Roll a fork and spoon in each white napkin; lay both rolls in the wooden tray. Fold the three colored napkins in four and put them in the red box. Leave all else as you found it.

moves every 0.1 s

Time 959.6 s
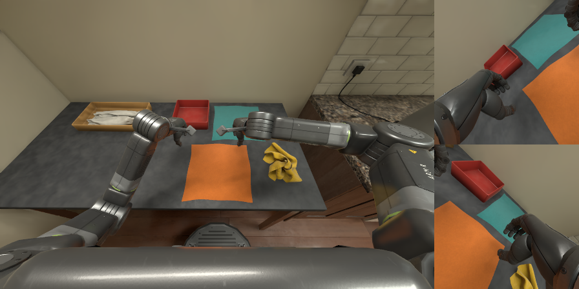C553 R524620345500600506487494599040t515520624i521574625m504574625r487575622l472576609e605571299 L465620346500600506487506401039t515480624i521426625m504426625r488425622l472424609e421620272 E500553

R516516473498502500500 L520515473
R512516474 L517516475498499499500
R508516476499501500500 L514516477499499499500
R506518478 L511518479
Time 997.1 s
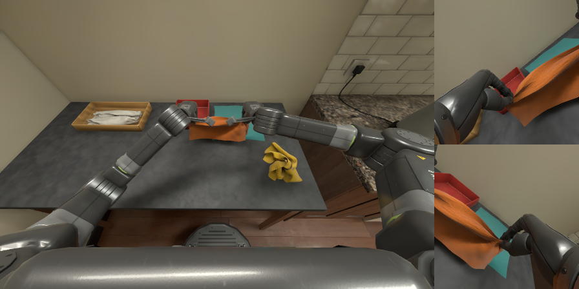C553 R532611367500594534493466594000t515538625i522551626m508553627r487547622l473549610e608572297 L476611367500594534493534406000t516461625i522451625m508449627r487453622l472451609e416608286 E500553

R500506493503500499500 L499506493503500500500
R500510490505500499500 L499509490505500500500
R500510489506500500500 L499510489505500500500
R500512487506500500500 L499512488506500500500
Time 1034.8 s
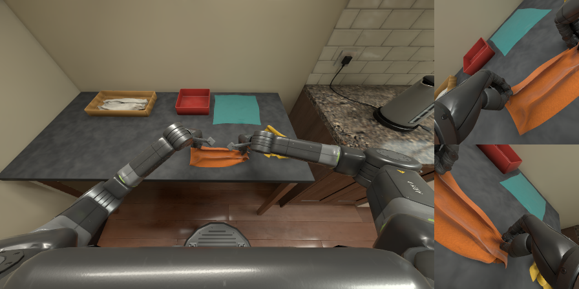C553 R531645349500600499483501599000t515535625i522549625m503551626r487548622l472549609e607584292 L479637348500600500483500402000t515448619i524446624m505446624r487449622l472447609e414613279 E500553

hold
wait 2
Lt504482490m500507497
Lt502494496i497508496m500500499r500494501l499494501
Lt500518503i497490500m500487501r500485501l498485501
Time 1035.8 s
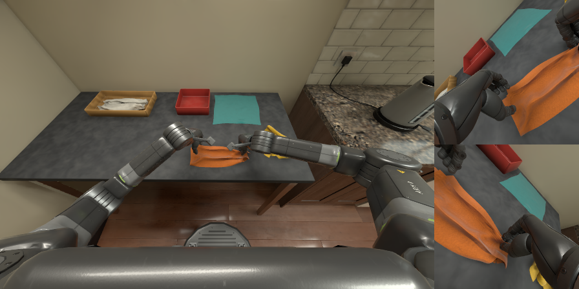C553 R531645349500600499483501599000t515535625i522549625m503551626r487548622l472549609e607584292 L479637349500600500483500402045t515483625i522424625m504423625r487423622l472423610e414613279 E500553

hold
hold
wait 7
R500497499
R501495499500500500500
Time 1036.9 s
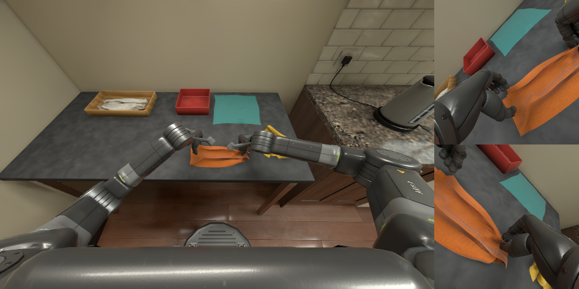C553 R531645348500600499483501599000t515535625i522549625m503551626r487548622l472549609e607584292 L479637349500600500483500402047t515484624i521423625m504422626r487422622l472420609e414613279 E500553

R500491499
R500488498
R499483498501500500500
R499482498
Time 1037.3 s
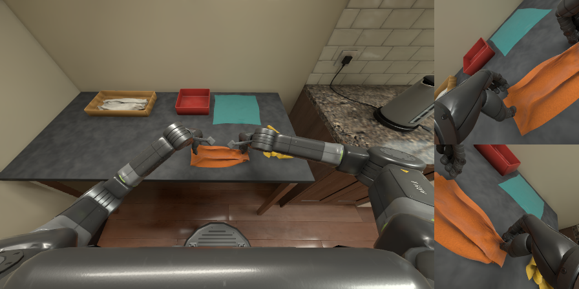C553 R531641348500600499483501599000t515535625i522549625m503551626r487548622l472549609e608583292 L479637349500600500483500402047t515484624i521423625m504422626r487422622l472420609e414613279 E500553

R499483499
R500485499
R500486499 L500499499
R499488499
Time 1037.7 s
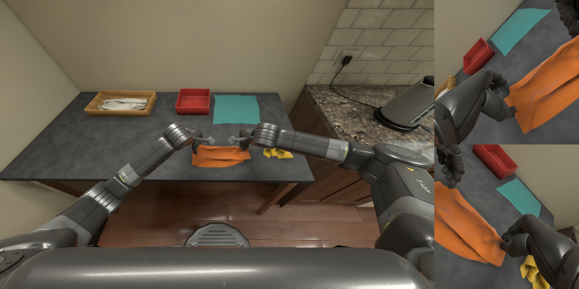C553 R531635348500600500483500599000t515535625i522549625m503551626r487548622l472549609e609581292 L479637349500600500483500402047t515484624i521423625m504422626r487422622l472420609e414613279 E500553

R499493499
hold
hold
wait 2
L503499502500502500500t500495501i500505500m500505500r500505500l500505500
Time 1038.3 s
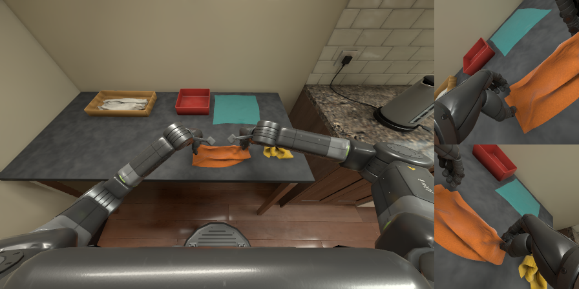C553 R531633348500600500483500599000t515535625i522549625m503551626r487548622l472549609e609580293 L479637349500600500483500402046t515484624i521423625m504422626r487422622l472420609e414613279 E500553

L506499505500503500500
L508500507500504500500t500495500i500505500m500506500r500505500l500505500
L508501508500505500500t500496499i500502500m500502499r500503500
R500498499 L507503507500506500500t501486497i500507499m500504499
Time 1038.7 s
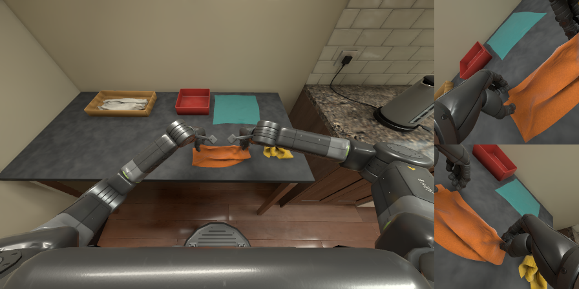C553 R531634348500600500483500599000t515535625i522549625m503551626r487548622l472549609e609580293 L482638352500600500477500403033t515477624i521429625m504429625r487428622l472426609e416612281 E500553

L506504506501506500500t500498500i500502500m500501500
L505505504501505500500t500492498i500505499m500503499
L503506502500503500500t499506501i500497500m500499500
L501508500
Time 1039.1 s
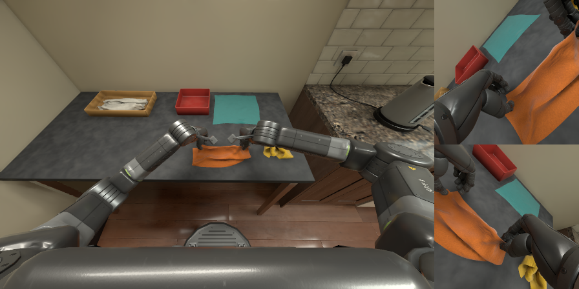C553 R531633348500600500483500599000t515535625i522549625m503551626r487548622l472549609e609580293 L484640354500600500471500404027t515473623i521431625m504430625r487428622l472426609e417612282 E500553

L500509499i500497501
L500510499
L500508499
L499505499
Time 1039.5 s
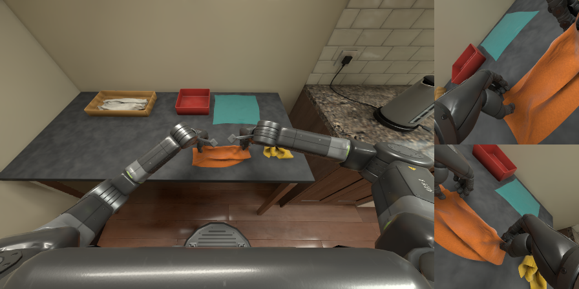C553 R531633348500600500483500599000t515535625i522549625m503551626r487548622l472549609e609580293 L484644354500600500471500404032t515477624i521429626m504429625r487428622l472426609e417613281 E500553

hold
hold
L500499499
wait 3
Lt500496501i500506500m500504501r500505500l500505500
hold
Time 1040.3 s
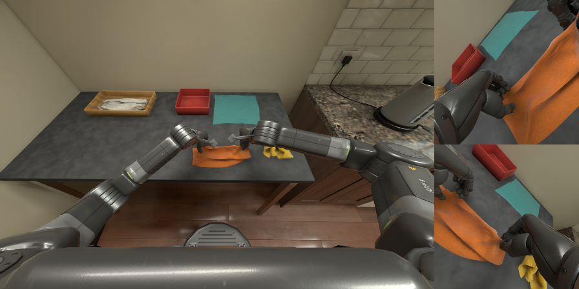C553 R531633348500600500483500599000t515535625i522549625m503551626r487548622l472549609e609580293 L484644354500600500471500404031t515476624i521431626m504430625r487430622l472427609e417613281 E500553

Lt500495500i500506500m500505500r500506500l500505500
Lt500494500i500506500m500506500r500506500l500505500
Lt500494500i500506500m500506500r500506500l500505500
Lt500495500i500506500m500505500r500506500l500505500
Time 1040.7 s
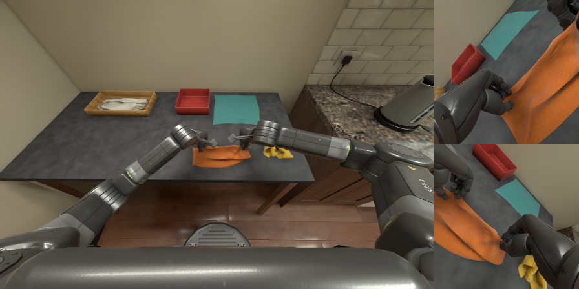C553 R531633348500600500483500599000t515535625i522549625m503551626r487548622l472549609e609580293 L484644354500600500471500404014t515468625i521440626m504438626r487438622l472435609e417613281 E500553

Lt500494500i500506500m500506500r500506500l501505500
Lt500494500i500506500m500506500r500506500l501505500
Lt500494500i500507500m500506500r500506500l500505500
Lt500494499i500507499m500506499r500506500l500505500
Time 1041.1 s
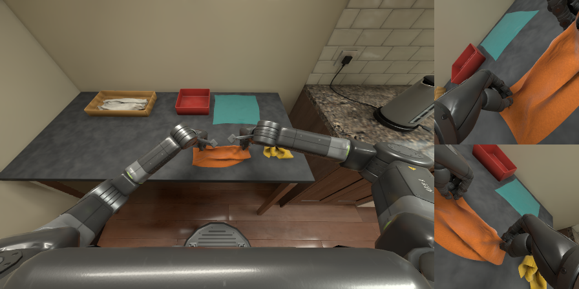C553 R531633348500600500483500599000t515535625i522549625m503551626r487548622l472549609e609580293 L484644354500600500471500404001t515462625i521447626m504446626r487446622l472442609e417613281 E500553

Lt500494499i500507498m500506499r500506500l500505500
Lt500493499m500505499r500506499l500505500
Lt500497499m500506499l500505500
Lt501491497m500502499l500506500
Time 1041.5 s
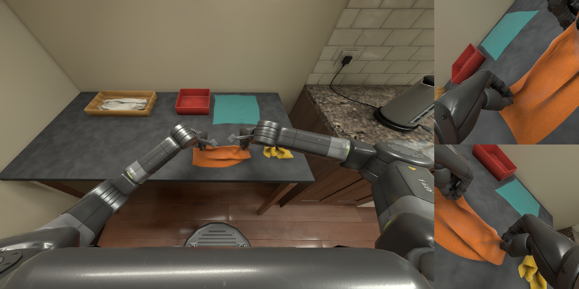C553 R531633348500600500483500599000t515535625i522549625m503551626r487548622l472549609e609580293 L484644354500600500471500404000t515462626i521448626m504449626r487452621l472447609e417613281 E500553

Lt502477491i499513495m500506497
Lt504465484i498519492m501508495
Lt504463481i497521490m501510495
Lt504464481i496522490
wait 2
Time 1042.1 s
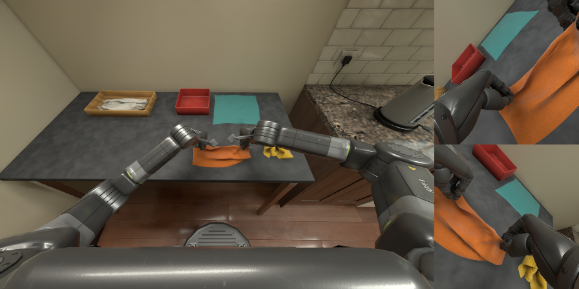C553 R531633348500600500483500599000t515535625i522549625m503551626r487548622l472549609e609580293 L484644354500600500471500404000t515459625i522449626m505450626r487453621l472452609e417613281 E500553

Lt504463480m500510494
hold
hold
Lt505464481i496522489
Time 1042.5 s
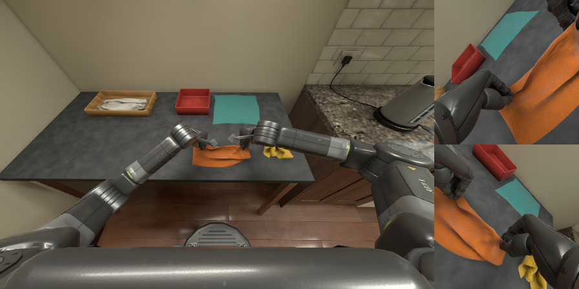C553 R531633348500600500483500599000t515535625i522549625m503551626r487548622l472549609e609580293 L484644354500600500471500404000t515457624i523449626m502451625r487453621l472452609e417613281 E500553

hold
hold
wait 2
L499496499m503510495
L498493498500499500500
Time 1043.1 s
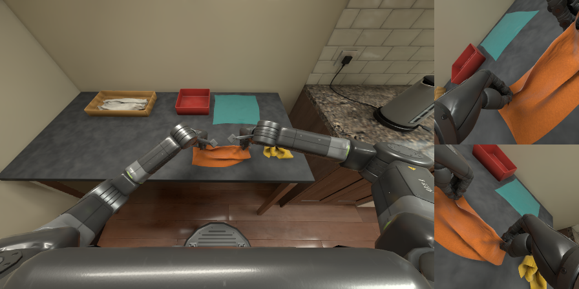C553 R531633348500600500483500599000t515535625i522549625m503551626r487548622l472549609e609580293 L484644354500600500471500404000t514456624i522447626m502450625r487453621l472452609e417613281 E500553

L498489497
L498487496500498500500
L498485496501497500500
L498485497501497500500
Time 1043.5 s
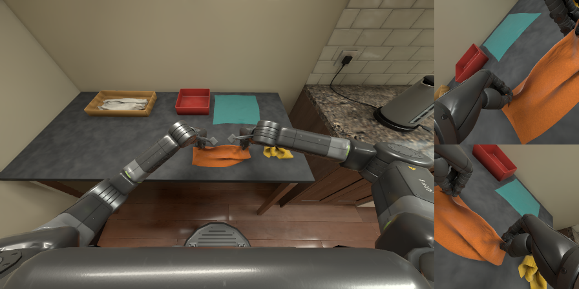C553 R531633348500600500483500599000t515535625i522549625m503551626r487548622l472549609e609580293 L483640352500600500473500404000t514456624i522447626m503450625r487453621l472452609e417612282 E500553

L498485497500498500500
L498486497500498500500
L499488497500498500500
L499490497500498500500
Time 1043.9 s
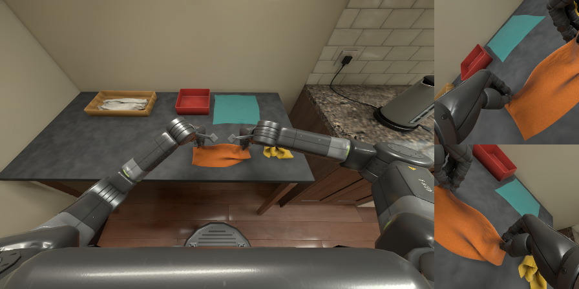C553 R531633348500600500483500599000t515535625i522549625m503551626r487548622l472549609e609580293 L483635352500600500476500403000t514456624i522447626m503450625r487453621l472452609e417611283 E500553

hold
hold
hold
R500495498 L499495497
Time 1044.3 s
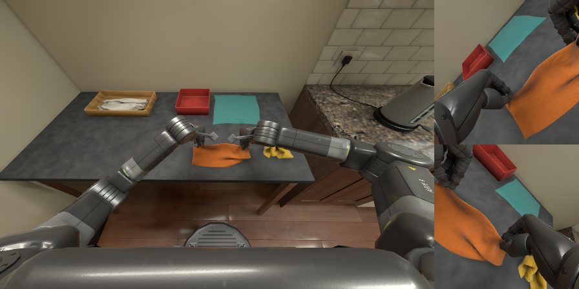C553 R531633348500600500483500599000t515535625i522549625m503551626r487548622l472549609e609580293 L483633351500600500477500403000t514456624i522447626m503450625r487453621l472452609e417611283 E500553

R500491497 L498491495500499500500
R500487496 L498487493
R500486495 L498485491500498500500
R500484495 L498484491500498500500
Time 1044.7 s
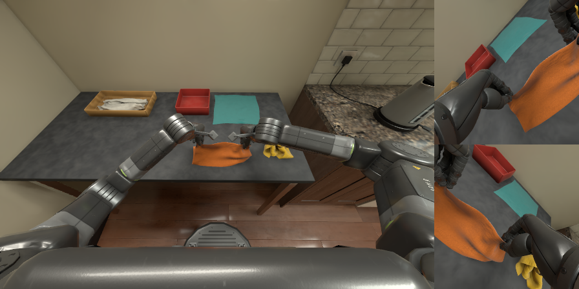C553 R531629347500600500483500599000t515535625i522549625m503551626r487548622l472549609e609578293 L482629349500600500479500402000t514456624i522447626m503450625r487453621l472452609e417611283 E500553

R500482494e503490502 L497483490500498500500
R500483494e503490502 L497484491500498500500
R500484495e503491501 L498484491
R500486495 L498486492500499500500
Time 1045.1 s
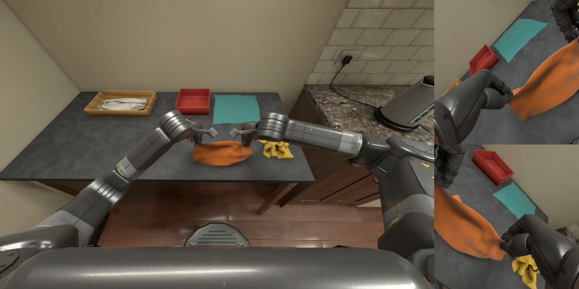C553 R532623345500600500483500599000t515535625i522549625m503551626r487548622l472549609e611575293 L481623346500600500481500402000t514456624i522447626m503450625r487453621l472452609e416610284 E500553

R500488497 L499488493500499500500
R500493497
hold
hold
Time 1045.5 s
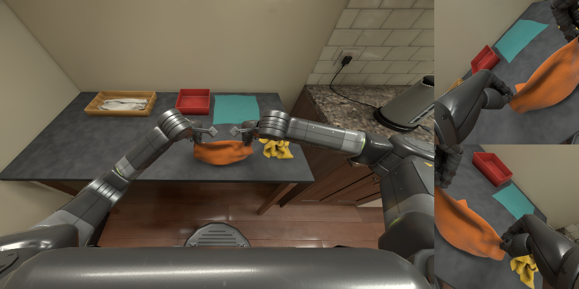C553 R532621344500600500483500599000t515535625i522549625m503551626r487548622l472549609e611574293 L481621344500600500482500402000t514456624i522447626m503450625r487453621l472452609e416609285 E500553

L499499499
hold
hold
hold
L499498498
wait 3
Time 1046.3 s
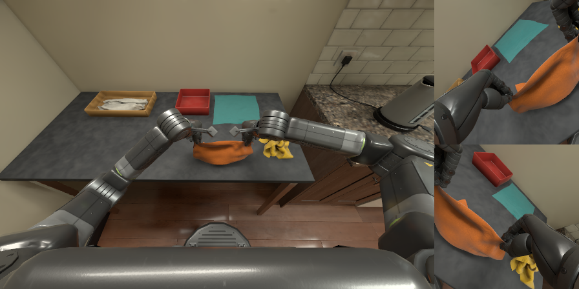C553 R532621344500600500483500599000t515535625i522549625m503551626r487548622l472549609e611574293 L481620344500600500482500402000t514456624i522447626m503450625r487453621l472452609e416609285 E500553

hold
R502501501 L501499500
R504503504 L503500501499500500500
R505504506499500500500 L504500502
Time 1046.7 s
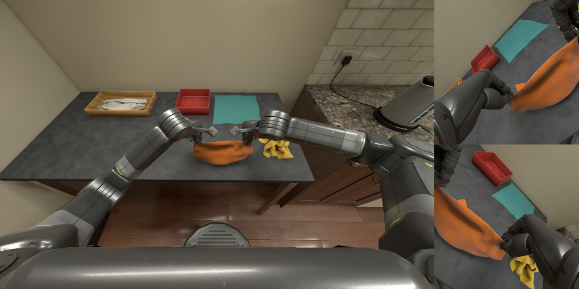C553 R532621345500600500483500599000t515535625i522549625m503551626r487548622l472549609e611574293 L481620344500600500482500402000t514456624i522447626m503450625r487453621l472452609e417609285 E500553

R505504506 L504500503498500500500
R506505506498500500500 L504500503
R507506506 L505500503499500500500
R507507506498500500500 L505501503499500501500
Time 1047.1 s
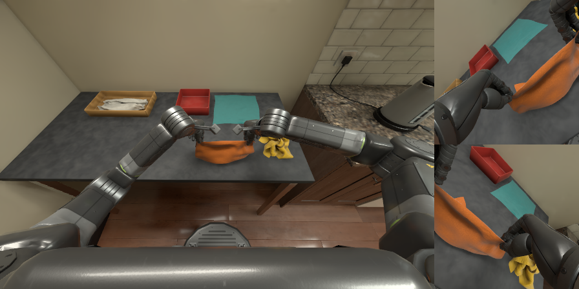C553 R534623347500600497483503598000t515536625i522549625m503551626r487548622l472549609e612574292 L483621346500600498482498402000t515456624i522447626m503450625r487453621l472452609e419609287 E500553

R507507507 L505501504498500501500
R507508508498500499500 L505502504
R508509508 L506502505498500500500
R508510508498500499500 L506502505498500500500
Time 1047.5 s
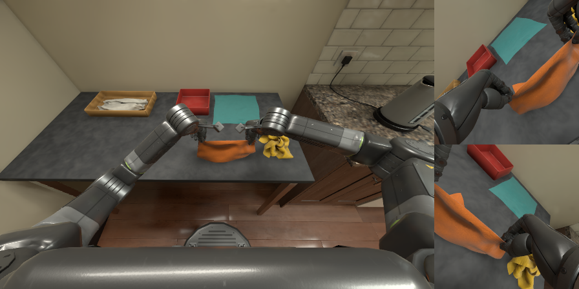C553 R537627350501600495483505598000t515536625i522549625m503551626r487548622l472549609e612575292 L485622347499600495482495402000t515456624i522447626m503450625r487453621l472452609e422608289 E500553

R509510508498500500500 L506503505498499500500
R509510508498500500500 L506504504498499501500
R509511508498500499500 L506504504498500501500
R508511508498500499500 L505504505
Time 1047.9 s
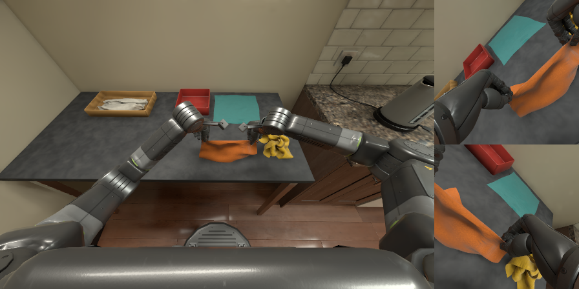C553 R541632354501600492483508598000t515536625i522549625m503551626r487548622l472549609e612576292 L489624350498600492483491402000t515456624i522447627m503450625r487453621l472452609e425608291 E500553

R508511507 L505505505498500500500
R508510507499501499500 L504505504
R508510506498501499500 L504505504498500500500
R508510506 L503505504
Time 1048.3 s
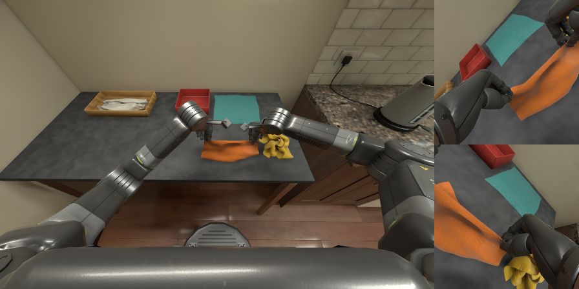C553 R543636357502599489483511598000t515536625i522549625m503551626r487548622l472549609e611577292 L491626352499599489482489402000t515455624i522446627m503450625r487453621l472452609e428608292 E500553

R508509505499500500500 L503505503499500501500
R507509504499500499500 L502504502499500501500
R507508504499500499500 L502504502
R506508504499500499500 L501505503499500501500
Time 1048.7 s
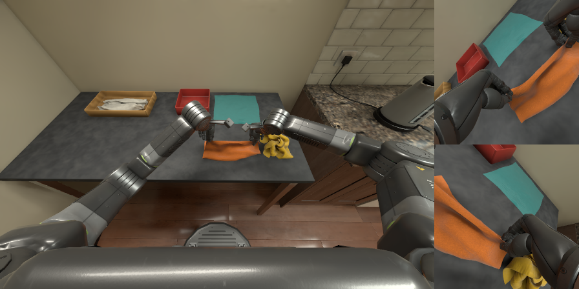C553 R545640359502599487483513598000t515536625i522549625m503551626r487548622l472549609e610578292 L493628353498599488482487402000t515455624i522446627m503450625r487453621l472452609e430607293 E500553

R506506504499500499500 L500504502
R505504502 L499502501
hold
L497499500500499500500
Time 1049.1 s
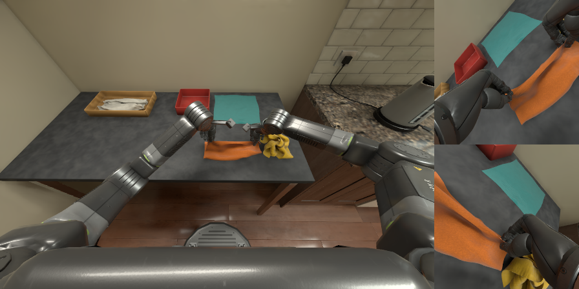C553 R547642360502599486483514598000t515536625i522549625m503551626r487548622l472549609e610579292 L494630354498599487482487403000t515455624i523446627m503450625r487453621l472452609e432607293 E500553

Lt505467482
hold
L496499499
R501499499t504534484i497482492m501491495r500501500l500502500e501497501
R499498499501500500500t502515493i499498498m501503498r499511501l498511501e501497501
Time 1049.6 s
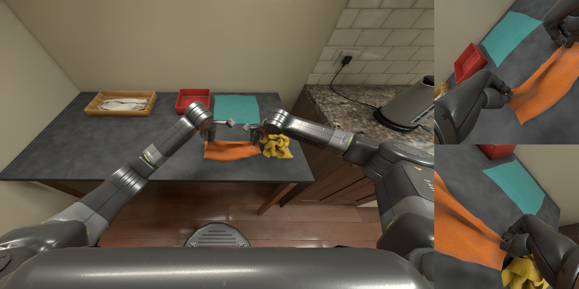C553 R547642360502599486483514598000t515536625i522550625m503551626r487548622l472549609e610578292 L495630354498599487483487402000t515455624i523446627m502450626r487453621l472452609e432608293 E500553

R497498499502500500500t500493499i499517500m501517499r499521500l499522501
R496497499503500500500t500484500i499522500m501521500r500522499l501522500
Rt499479501i499521499m500518500r501514499
R497497499502500500500t500488501i500511500m500508500r501507499l501507499
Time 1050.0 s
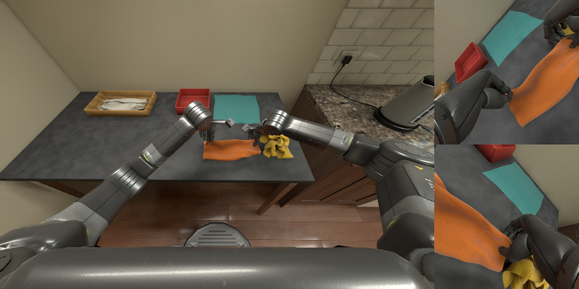C553 R546641360502599489483511598033t515523624i521571625m504572626r487571622l472573610e610578292 L494629354498599487483486402000t515455624i522446627m502450626r487453621l472452609e431607293 E500553

Rt500497500i500503500m500502500
hold
R499499499i500499500m500499500
hold
hold
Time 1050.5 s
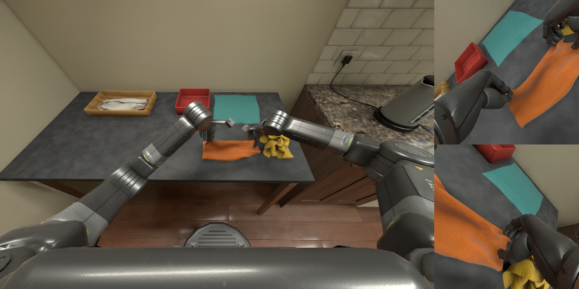C553 R546641360502599490483510598038t515520624i521573625m504573626r487574621l472576609e610578292 L494629354498599487483486402000t515455624i522446627m502450626r487453621l472452609e431607293 E500553

hold
R499491499501500500500 L499497498
R499484499 L499495498502500500500e496497501
R500480499502500500500 L499492497
R501480498503500500500 L499491497503500499500
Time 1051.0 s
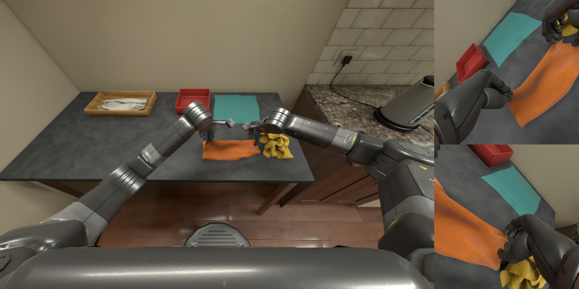C553 R546637360502600491483509598038t515520624i521573625m504573626r487574621l472576609e611576292 L494628354497599488483488402000t515455624i522446627m502450626r487453621l472452609e430607293 E500553

R501480498503500501500 L498490497503500499500
R501479498503500501500 L498489497503500499500
R502480498503500502500 L497486497504500499500
R504481498503500503500 L497483497505500499500
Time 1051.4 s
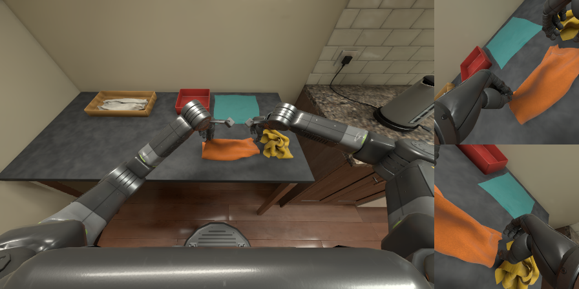C553 R546629360500600496483504598038t515520624i521573625m504573626r487574621l472576609e614574290 L493624353499600492483492402000t515455624i522446627m502450626r487453621l472452609e429607293 E500553

R506482497502500505500 L496479496506500499500
R508483496502500507500 L496475496506500499500
R508484495502500508500 L494471496507500499500
R509486494501500508500 L492470496507500499500
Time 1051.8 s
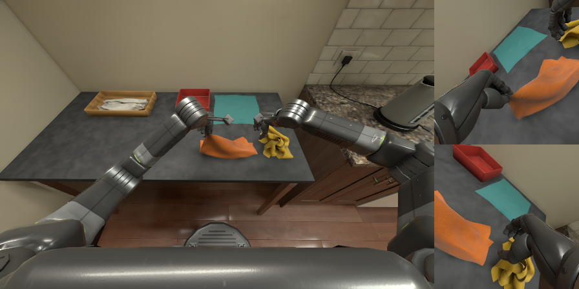C553 R549623359492600499483500599038t515520624i521573625m504573626r487574621l472576609e619572285 L492615352500600501483501402000t515455624i522446627m503450626r487453621l472452609e427605294 E500553

R507488494501500508500 L491470496507500499500
R505490494501500508500 L491471496506500499500
R502492495501500509500 L492473496506500499500
R501493496501500509500 L491476496505500499500
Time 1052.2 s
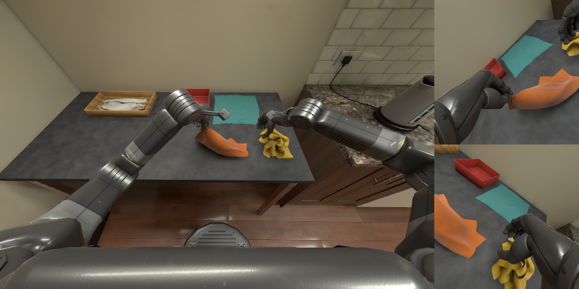C553 R551620358482598500483497598038t515520624i521573625m504573626r487574621l472576609e623571280 L489605351501600509483509402000t515455624i522446627m503450626r487453621l472452609e425603295 E500553

R501495496500500508500 L491478497505500499500
R500495495500500508500 L491479497504500499500
R500495496500500507500 L491481497504500499500
R500496496500500507500 L491482497504500499500
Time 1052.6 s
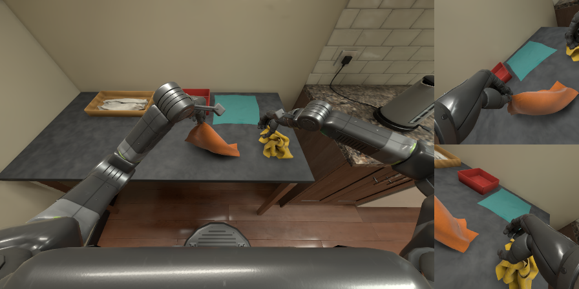C553 R551618356470595500484495598038t515520624i521573625m504573626r487574621l472576609e626570276 L486596351503599516483516403000t515455624i522446627m503450626r487453621l472452609e422601296 E500553

R500498497500500506500 L491484497504500499500
R500499497500501506500 L492486497503500499500
L495491497
R500498498 L498495498501500500500
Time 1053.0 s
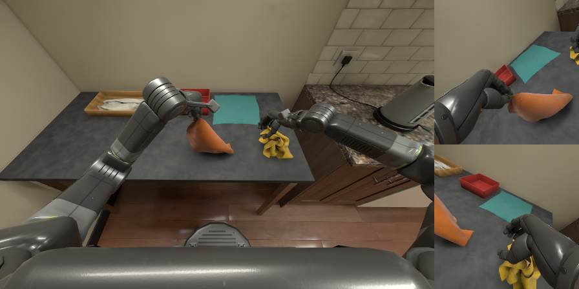C553 R551617355463593500485494599038t515520624i521573625m504573626r487574621l472576609e627571274 L483591350504598520483520404000t515455624i522446627m503450626r487453621l472452609e420599296 E500553

hold
L499499499
hold
hold
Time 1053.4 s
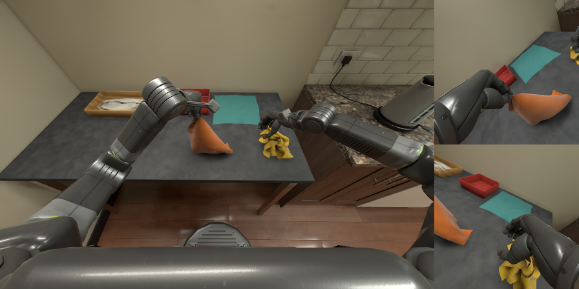C553 R551617355462593500485494599038t515520624i521573625m504573626r487574621l472576609e627570273 L483591350503598520483521404000t515455624i522446627m503450626r487453621l472452609e420599296 E500553

hold
R498499499
hold
R498499498
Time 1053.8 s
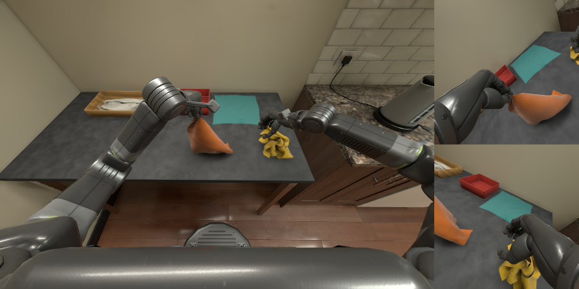C553 R551617355462593500485494599038t515520624i521573625m504573626r487574621l472576609e627571274 L483591350503598520483521404000t515455624i522446627m503450626r487453621l472452609e420599296 E500553

hold
hold
R499499499
hold
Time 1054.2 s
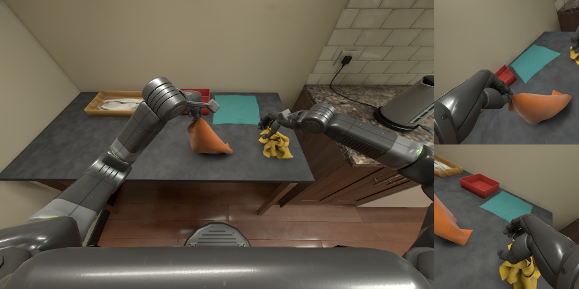C553 R551617355463593500485494599038t515520624i521573625m504573626r487574621l472576609e627571274 L483591350503598520483521404000t515455624i522446627m503450626r487453621l472452609e420599296 E500553

hold
hold
hold
hold
hold
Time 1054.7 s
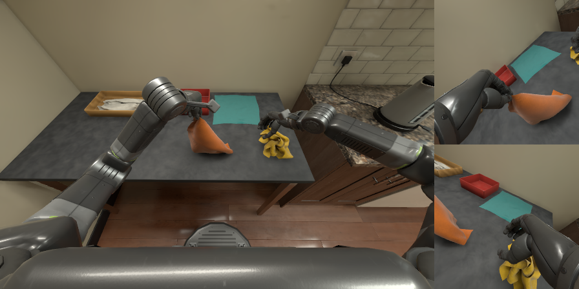C553 R551617355462593500485494599038t515520624i521573625m504573626r487574621l472576609e627571274 L483591350503598520483521404000t515455624i522446627m503450626r487453621l472452609e420599296 E500553

hold
hold
L499491502501502499500
L499483505502504499500
L498476507503505499500e497487509
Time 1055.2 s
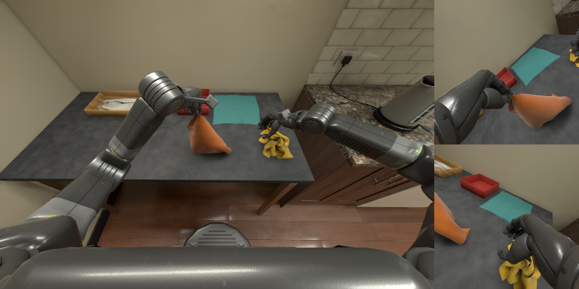C553 R551617355462593500485494599038t515520624i521573625m504573626r487574621l472576609e627571274 L483587352505598522480522405000t515455624i522446627m503450626r487453621l472452609e420598297 E500553

Re501496501 L498476506503505499500e496486509
L498475507504505499500
L498474507504506499500
L498473508504507499500
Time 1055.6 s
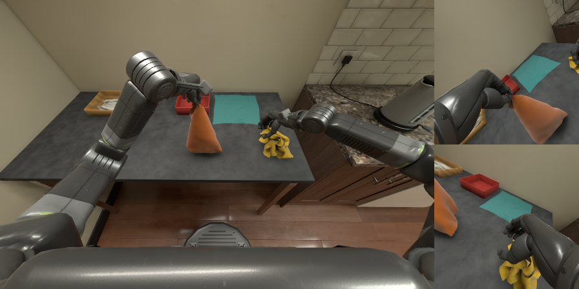C553 R551617355462593500485494599038t515520624i521573625m504573626r487574621l472576609e628569274 L483577355508596526473527408000t515455624i522447627m503450626r487453621l472452609e419592301 E500553

L498473508504508498500
L499475509504511498500
L498475509504514498500
L498477508503517498500
